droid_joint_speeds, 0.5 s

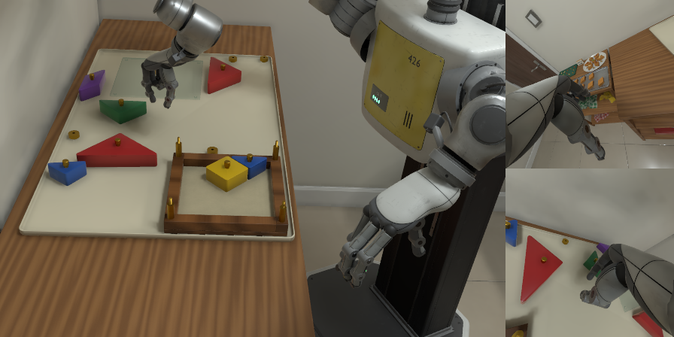R joints 110 70 -111 113 -105 85 -59, 559 -317 123, 0 -1 -100, 52 -85 1, 13, tips 15 30 134, 17 71 135, 7 47 80, -11 43 72. L joints 50 121 -44 141 84 -49 53, 472 423 234, 0 0 -100, -100 0 0, 104, tips 9 10 133, 25 -112 135, 6 -113 135, -11 -113 131. Torso joints 627. Base. Camera 943 894 810, -39 -72 -57, -90 43 6

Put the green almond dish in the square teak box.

[-0.14, 0.26, -0.04, -0.36, -0.09, -0.22, -0.47, 0.87, 0.000, 0.000, 0.000, 0.000, 0.000, 0.000, 0.000, 0.000, 0.000, 0.000, 0.000, 0.000, 0.00, 0.00, 0.00, 0.00, 0.00, 0.00, 0.00, 0.00, 0.000, 0.000, 0.000, 0.000, 0.000, 0.000, 0.000, 0.000, 0.000, 0.000, 0.000, 0.000, 0.000, 0.000, 0.000, 0.000]
